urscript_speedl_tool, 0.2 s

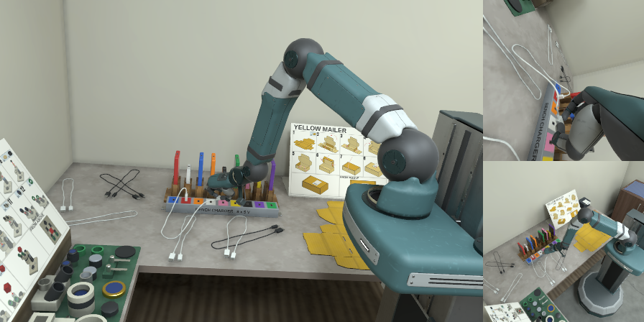R -16 618 1221, 5 85 52, -94 -14 32, 2, tips 19 34 108, 19 57 109, 7 45 63. Base. Camera 707, 4 37 93, 100 -10 0

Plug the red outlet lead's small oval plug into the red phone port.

speedl(in_tool([-0.051, 0.129, -0.056, 0.15, 0.52, 0.48]), a=5)
rq_move(255)
set_thumb([0.000, 0.000, 0.000])
set_index([0.000, 0.000, 0.000])
set_middle([0.000, 0.000, 0.000])
set_base([0.000, 0.000, 0.00])
